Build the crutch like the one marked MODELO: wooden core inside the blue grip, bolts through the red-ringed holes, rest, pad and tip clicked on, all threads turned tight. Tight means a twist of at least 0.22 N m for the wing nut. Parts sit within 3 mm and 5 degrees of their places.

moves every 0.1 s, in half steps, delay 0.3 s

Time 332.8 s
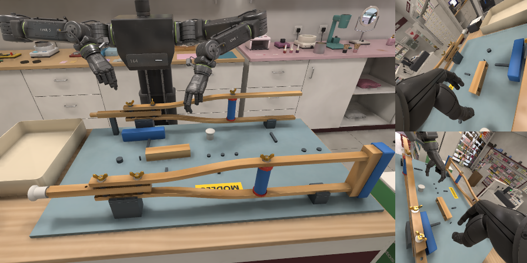C534 R420574436513599505567495426009t512524604i513554605m506536563r492534556l482533550e329531474 L494594430500600501542499591051t513492604i520429605m505428605r492466555l482467550e559533503

R390490464495488513500 L434572442498450499500
R411490470494490511500 L437566445497452501500
R434492478495492509500 L444562450497456501500
R462496488 L453550459496464499500
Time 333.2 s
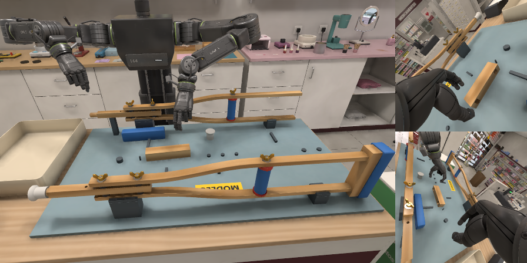C534 R399572428505600502573498431009t512524604i513554605m506536563r492534556l482533550e320535485 L482606420500600501515499599052t513493604i520428605m505428605r492466555l482467550e548535484

L466538471498472499500e436528453
L480522484
L494510494498492499500
hold
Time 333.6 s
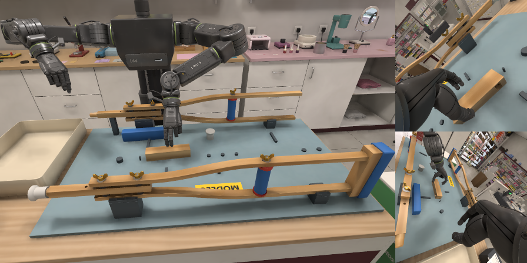C534 R387571424501600500576499435009t512524604i513554605m506536563r492534556l482533550e317537491 L472616412500600500490500600052t513493604i520428605m505428605r492466555l482467550e534543470

L502498501
hold
hold
hold
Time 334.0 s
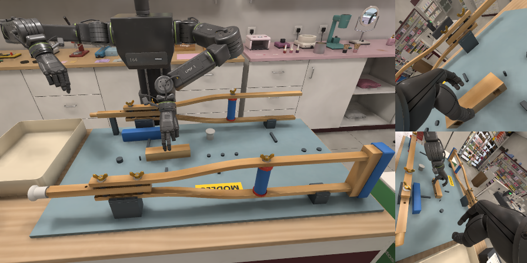C534 R387571424501600500576500435009t512524604i513554605m506536563r492534556l482533550e316536491 L471619410500600500485500599052t513493604i520428605m505428605r492466555l482467550e529544467

hold
R504498501 L504498501
R506498502
hold
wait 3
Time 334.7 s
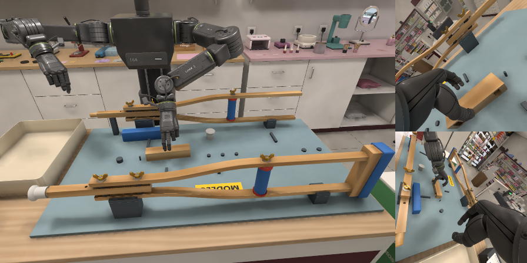C534 R387571424500600500576500435009t512524604i513554605m506536563r492534556l482533550e316536491 L471619410500600500485500599052t513493604i520428605m505428605r492466555l482467550e529544467

L503518503
L503536503
L502546505
L501542504
L501532503
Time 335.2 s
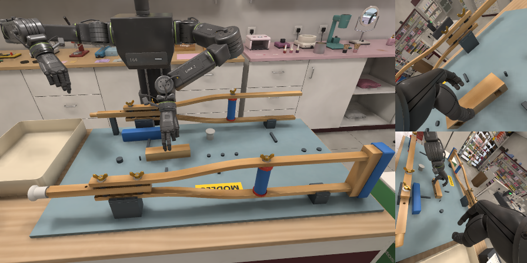C534 R388571424500600500576500435009t512524604i513554605m506536563r492534556l482533550e317536491 L471619410500600500485500599052t513493604i520428605m505428605r492466555l482467550e529545467

L501526503
L501516503
hold
hold
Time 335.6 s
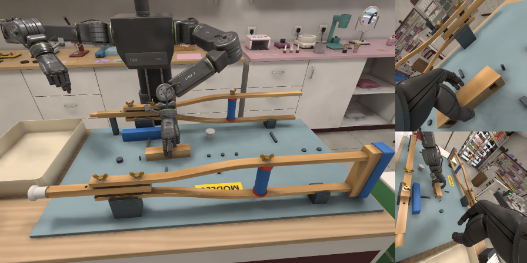C534 R388571424500600500576500435009t512524604i513554605m506536563r492534556l482533550e317536491 L471626410500600500485500599052t513493604i520428605m505428605r492466555l482467550e528549466

Lt500497500i500503500m500503500
Lt500491500i500509500m500508500
Lt500488500i500512500m500512500
Lt500489500i500512500m500512500
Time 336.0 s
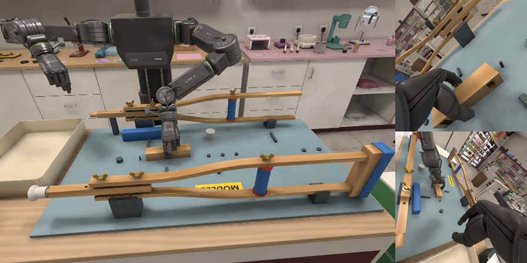C534 R388571424500600500576500435009t512524604i513554605m506536563r492534556l482533550e317536491 L471629410500600500485500599052t513493604i520428605m505428605r492466555l482467550e528551466

Lt500499500i500502500m500502500
Lt501481495i499507498m500506497r500500499l500500499
Lt504461484i498517495m500515493r500500497l500500498
Lt507451473i497525491m499523489
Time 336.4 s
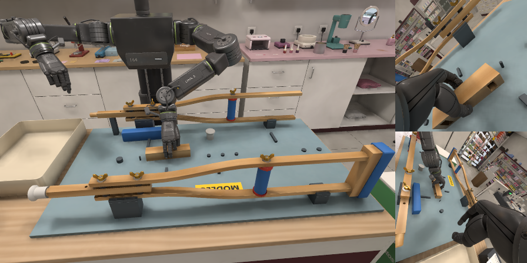C534 R388571424500600500576500435009t512524604i513554605m506536563r492534556l482533550e317536491 L471629410500600500485500599035t513485605i520438606m505438606r492466555l482467550e528551466

Lt507454474l501500498
Lt507452472i497529489m499527488r500500498l501500498
Lr500500498
Lr500500498l500500498
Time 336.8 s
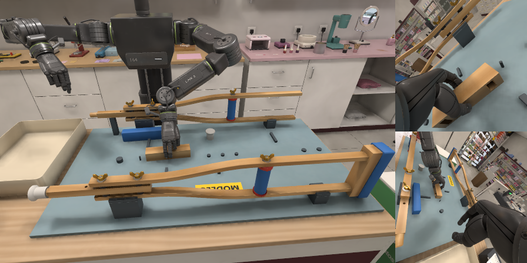C534 R388571424500600500576500435009t512524604i513554605m506536563r492534556l482533550e317536491 L471629410500600500485500599031t513482604i520438605m505438605r492466553l482467548e528551466

hold
Lr500500498l500500498
hold
L501488503
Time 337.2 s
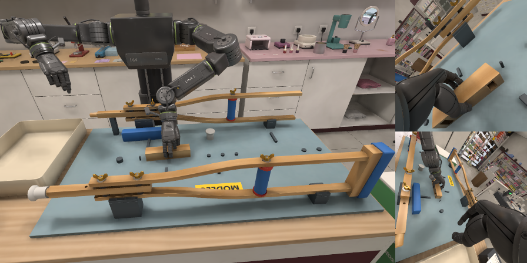C534 R388571424500600500576500435009t512524604i513554605m506536563r492534556l482533550e317536491 L471629410500600500485500599031t513482604i522439605m504439605r492466551l483467546e528551466

L501468503t507451470r500499499l500499499e504480501
L501440503e506460500
L501416503
L501394503r499499499l500499499
L499372502502500501500
